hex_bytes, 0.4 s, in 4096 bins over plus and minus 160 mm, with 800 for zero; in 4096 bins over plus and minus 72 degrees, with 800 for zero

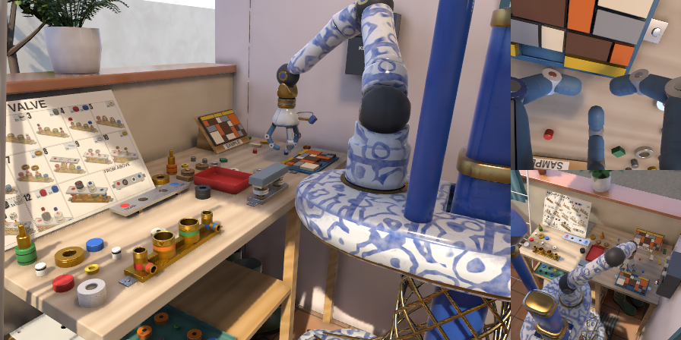R 109 362 1271, 1 100 0, -75 1 -66, 32, tips 0 -25 133, 21 12 133, -21 12 133. Base. Camera 1193, 1 32 95, 100 -3 0

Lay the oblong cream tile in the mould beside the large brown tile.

2C9A397E27FD805CD5C4E800800800800800800800800800800800800
